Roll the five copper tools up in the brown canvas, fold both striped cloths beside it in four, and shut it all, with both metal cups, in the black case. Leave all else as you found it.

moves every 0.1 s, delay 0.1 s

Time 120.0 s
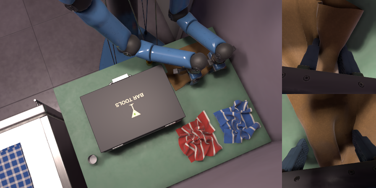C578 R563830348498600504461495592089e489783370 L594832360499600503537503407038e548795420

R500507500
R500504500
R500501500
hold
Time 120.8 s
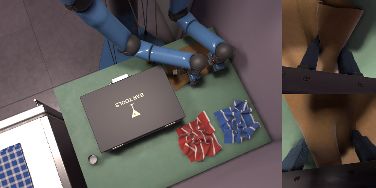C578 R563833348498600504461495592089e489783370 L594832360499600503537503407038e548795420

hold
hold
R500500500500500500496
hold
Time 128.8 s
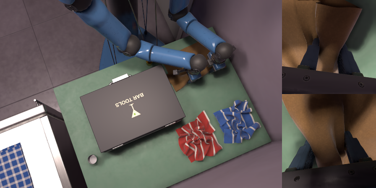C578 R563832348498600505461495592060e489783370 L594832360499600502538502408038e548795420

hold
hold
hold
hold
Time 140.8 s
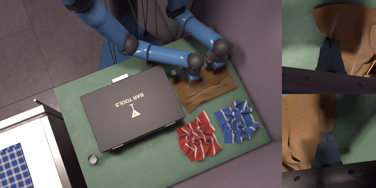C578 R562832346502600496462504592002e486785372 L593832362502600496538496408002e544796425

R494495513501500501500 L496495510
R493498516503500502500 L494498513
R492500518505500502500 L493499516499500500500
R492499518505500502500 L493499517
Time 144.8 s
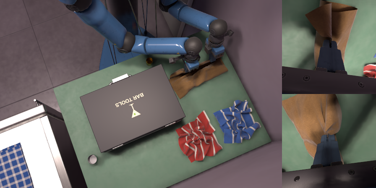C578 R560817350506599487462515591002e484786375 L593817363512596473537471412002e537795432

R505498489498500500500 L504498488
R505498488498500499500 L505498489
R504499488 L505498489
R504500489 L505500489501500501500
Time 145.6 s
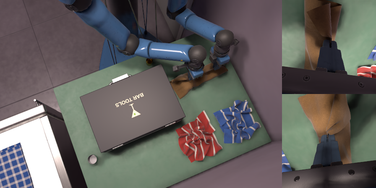C578 R565817340506599486462515591002e489783371 L597817353509597478537477410002e547796422

R504502489 L504502488503500501500
R504502489501500500500 L505502488504500502500
R504502489501500500500 L505502490503500502500
R503501493 L503501494
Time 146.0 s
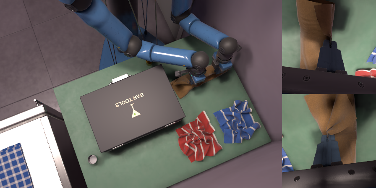C578 R567818335505599488462513592002e491781368 L599818348507598483538482409002e552795415

R501500498
R500499501500500500500
hold
L500500500501500500500
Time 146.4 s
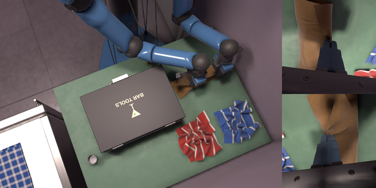C578 R567818334505599489462512592002e492781367 L599818348507598483538482409002e552795415

hold
hold
hold
hold
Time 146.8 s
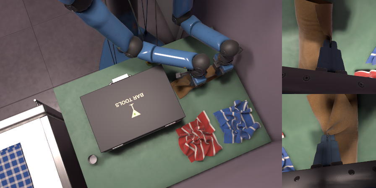C578 R567818334505599489462512592002e492781367 L600818347507599484538483409002e552795414

R500500499 L500499500
R501500496502500501500 L501500496501500500500
R503501492505500502500 L503501492502500501500
R504501490505500502500 L504501491502500501500
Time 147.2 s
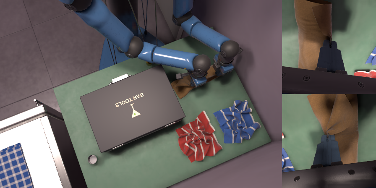C578 R568818333503600492462508592002e494779365 L600819346506599486538485409002e554794412

R504501490505500502500 L504501490502500501500
R504500491505500502500 L503500491503500501500
R503500492505500502500 L503500491503500501500
R503501492505500502500 L504501491502500501500
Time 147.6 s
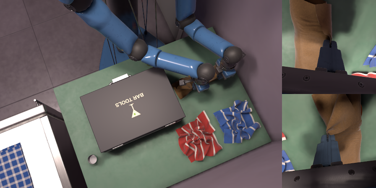C578 R569819328500600500462500592002e498774361 L602819342504599490539489408002e557793407

R504501491505500502500 L504501491502500501500
R504503490505500502500 L504502491503500501500
R504505490505500502500 L504505491503500501500
R504505490505500502500 L504506490503500501500
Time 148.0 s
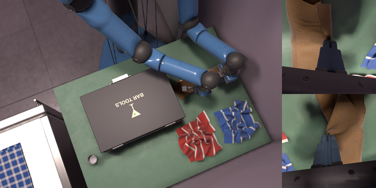C578 R571821324496600508462491592002e502769355 L604820338503600494539494408002e560792402

R504505490505500502500 L503505491503500501500
R504505490504500502500 L504505491503500501500
R503505491504500501500 L504506491504500502500
R503507493 L503508492
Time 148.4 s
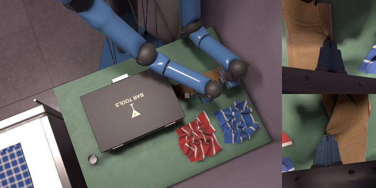C578 R573823320494599515462483591002e507761350 L605823333500600500539500408002e563789397

R503510494501500500500 L502510494502500501500
R502511495 L502510495502500501500
R502509495 L502510495
R501506497 L501506497501501500500
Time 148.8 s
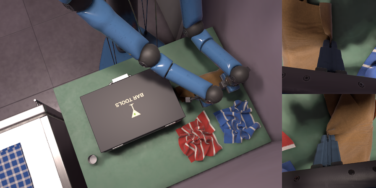C578 R574828318493598516462482591002e510756347 L606828331499600503539503408002e564788394

hold
L500499500500500500500
hold
L500500501
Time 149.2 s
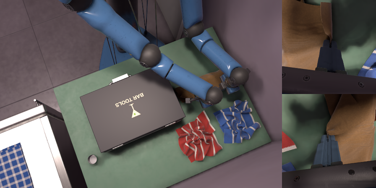C578 R574828317494598516462483591002e510756347 L606828331499600503538503408002e565788394

hold
hold
hold
R498493503497500499500 L498493503498500499500
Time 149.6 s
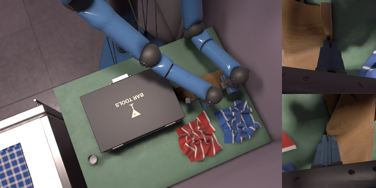C578 R574828317494598516462483591002e510756347 L606828331499600503538503408002e565788394

R497487507494500498500 L497486507496500498500
R495485509493500497500 L496484509495500498500
R495484509493500497500 L496485509496500498500
R496485509493500498500 L497485508496500498500
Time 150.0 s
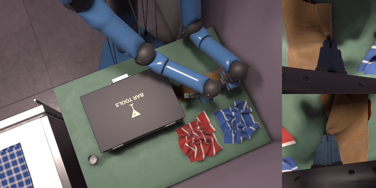C578 R573822320498600506462494592002e503767354 L605822334502600496538496408002e562790399

R496486509493500498500 L497486508495500498500
R495489511494500497500 L495490511494500498500
R494493514494500498500 L494493514494500498500
R493494516494500498500 L493494516493500497500
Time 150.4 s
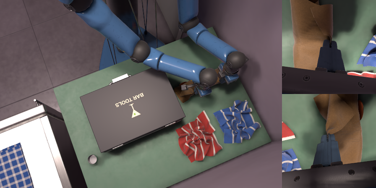C578 R571817325502600496462504592002e498774360 L603817339505599487538486409002e558793405

R493494516494500497500 L493494516493500497500
R493495516494500497500 L493494516493500497500
R494495515494500498500 L494495515493500497500
R494494515494500498500 L494495515493500497500
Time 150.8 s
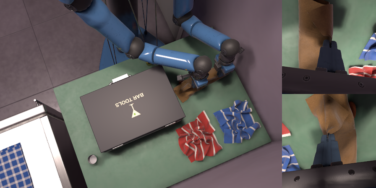C578 R568815332506599487462515591002e492780367 L600815346510597476537474411002e551795416

R493495516494500498500 L494495516493500497500
R493499516 L493498516
R494502516500500500500 L493502515
R494504515502500501500 L494504515501500500500
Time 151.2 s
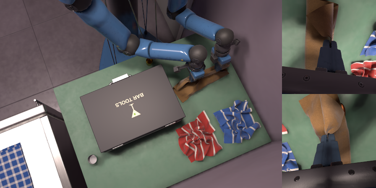C578 R565814339508598482463520591002e488784372 L597814353512595470536468413002e545796424

R494504515502500501500 L494504515
R493504515502500501500 L494504515501500501500
R493504516 L493504516501500501500
R494503516501500501500 L493504516
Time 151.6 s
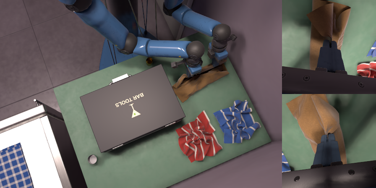C578 R562816346507598484462517591002e485785374 L594816360511595472537470412002e540795430

R493504516502500501500 L494504515502500500500
R493507516504500502500 L494507516504500501500
R493510516506500503500 L493510517504500502500
R493512517507500503500 L493511517504500502500
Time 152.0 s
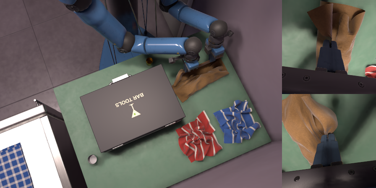C578 R559819353504599490462511592002e483787376 L591819367510597476537474411002e535794434

R493512517507500503500 L492512517505500502500
R493511517507500503500 L492511517506500502500
R493511517508500502500 L493511518505500502500
R493512517508500503500 L494513517505500502500
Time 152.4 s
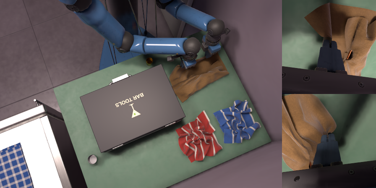C578 R556824361500600501462499592002e481788377 L588824375507598483538482409002e531793438

R493513516508500504500 L493514516505500502500
R493514515509500503500 L493513515505500502500
R494513514508500503500 L494512514505500502500
R496507509505500502500 L497508509
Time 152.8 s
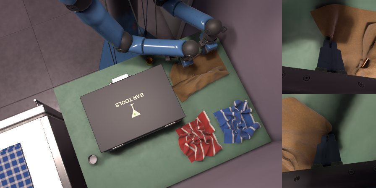C578 R553830368494599513462486591002e480788377 L585830381504600491538490408002e528792441

hold
L499500500501500500500
hold
hold
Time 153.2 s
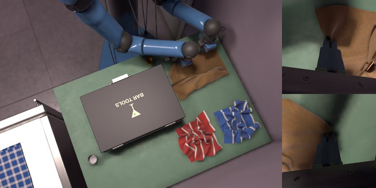C578 R552831369494599515462484591002e479788377 L585831382504600492538492408002e528792441

hold
hold
hold
R500499500 L500499500
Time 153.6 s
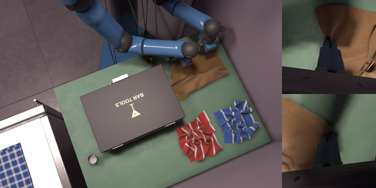C578 R553831369494599515462484591002e480788377 L585831382504600492538491408002e528792441

R500494500e500494500 L500494500e500494500
R500486500e500486500 L500486500e500485500
R500479500e500480500 L500479500e500480499
R500477500e500479500 L500476501e500479499
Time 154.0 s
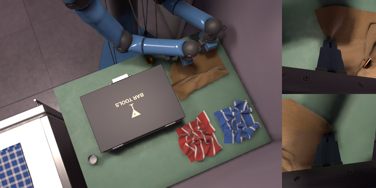C578 R553825369494599514462484591002e480783377 L585825382504600492538491408002e528787441

R500477501e500479500 L500477501e500480499
R500481501e500480500 L500481500e499480500
R500489500e499485500 L500489500e499484501
hold
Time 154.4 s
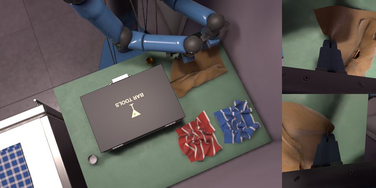C578 R553817369494599514462484591002e480774377 L585817382504600492538491408002e528779441

hold
hold
hold
hold
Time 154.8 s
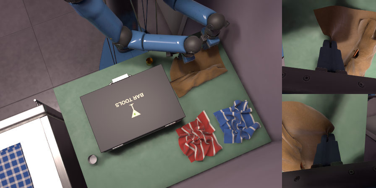C578 R553817369494599515462484591002e480774377 L585817382504600492538491408002e528778441

hold
hold
hold
hold
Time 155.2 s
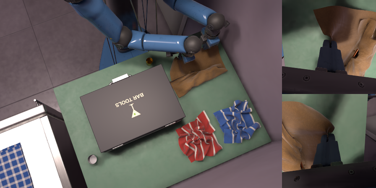C578 R553817369494599514462484591002e480774377 L585817382504600492538491408002e528778441

hold
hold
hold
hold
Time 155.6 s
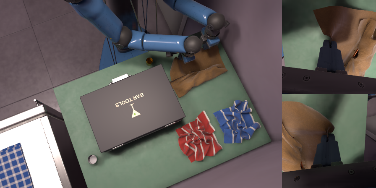C578 R553817369494599514462484591002e480774377 L585817382504600492538491408002e528778441

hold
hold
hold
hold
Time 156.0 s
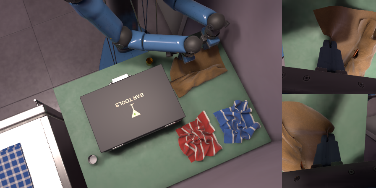C578 R553817369494599514462484591002e480774377 L585817382504600492538491408002e528778441

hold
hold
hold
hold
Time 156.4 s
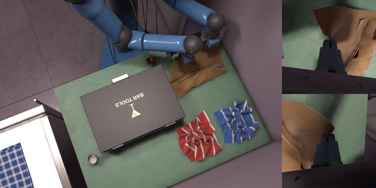C578 R553817369494599514462484591002e480774377 L585817382504600492538491408002e528778441

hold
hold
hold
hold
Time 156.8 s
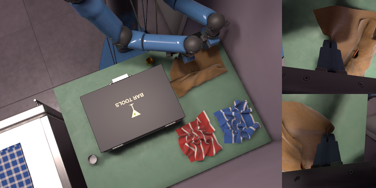C578 R553817369494599514462484591002e480774377 L585817382504600492538491408002e528778441

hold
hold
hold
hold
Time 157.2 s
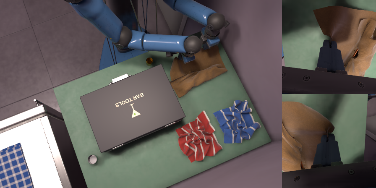C578 R553817369494599514462484591002e480774377 L585817382504600492538491408002e528778441

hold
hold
R503504498499504500500 L500504499
R506508496497508499500 L501509499
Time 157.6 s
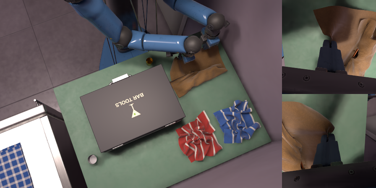C578 R553818368494599514464485592002e480774377 L585818382504600492538492408002e528778441

R507509495496509498500 L502511499
R506509495496509499500 L501511499
R506509495496509499500 L501511498499500500500
R507509495497509499500 L501511498
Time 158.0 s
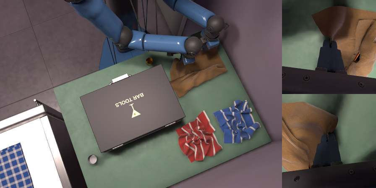C578 R556822366498600509477491597002e480774377 L586823381503600492538491408002e527778441

R506509496498505499500 L501509499
R505510497 L500509500
R505511498 L500509501
R505511497 L500509500
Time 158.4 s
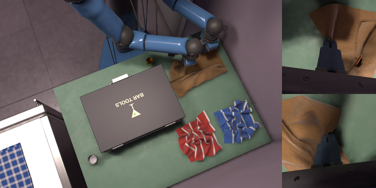C578 R559827364499600507481493598002e481774377 L586827381503600492538491408002e527778441

R505510497 L500509500
R505509498500501500523 L500508500500500500523
R503506499 L500505500
hold
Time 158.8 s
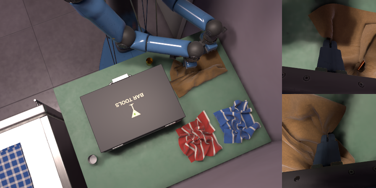C578 R561831364498600507482493598009e483773376 L586831381503600492538491408009e527778442

hold
hold
hold
hold
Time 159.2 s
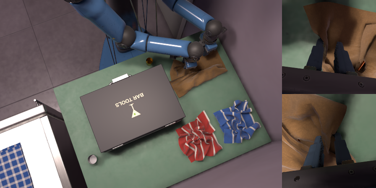C578 R561831363499600507482493598025e483773376 L586831381503600492538491408025e527778442

hold
R499483499 L500482500
R497468497499501499500 L500467499
R495472488497506499500 L502472495
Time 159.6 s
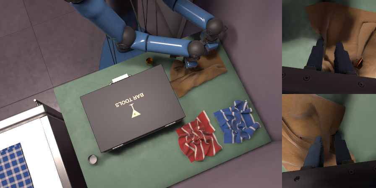C578 R560824363499600506483494598025e483773376 L586823381504600491538491408025e528778441

R494484479495511499503 L504482490499500500503
R495489475494513498500 L505486488498500499500
R495489474493513497505 L505488488498500499505
R494488474493513498500 L505487488498500499500
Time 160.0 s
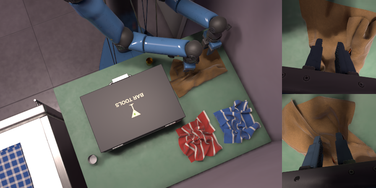C578 R558817353503600497501503600030e480774375 L588817376505599489538488408030e532780438

R494489476493513498500 L505487489498500499500
R497494486495508499500 L503492493
R499498496
R500499500500500500500
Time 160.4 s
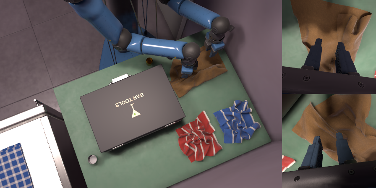C578 R556814346504599490514509599030e479774374 L589813373506599487538486409030e534780435

hold
R500500500
R500501500500499501500 L500500499
R498502498500494503500 L504502494501500499500
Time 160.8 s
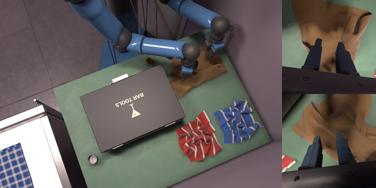C578 R556815346503599491513509599030e480774374 L589813373505599487538486409030e534780435

R495503497500490506503 L508504489503500497503
R494505496500488508500 L509504487504500497500
R495505496500487509500 L509504487504500497500
R495504496500487509500 L510504487503499497500
